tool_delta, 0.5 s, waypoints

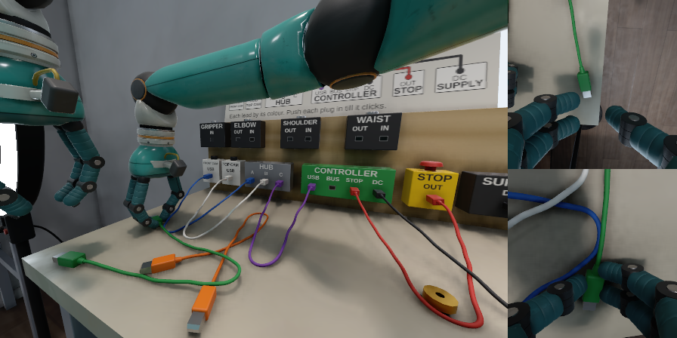R -196 152 325, -10 99 4, -53 -2 -85, 8, tips 0 -13 145, 12 13 146, -12 13 147. L -253 67 197, -9 99 7, -41 3 -91, 21, tips 0 20 145, 12 -19 146, -12 -18 147. Base. Head 0 9. Camera 169, 0 16 99, 100 0 0

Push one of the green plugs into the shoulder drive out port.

R492492465501500499492t500519491i500484494m500484493 L500492498500500500501t500500500i500500500m500499500 B500500500
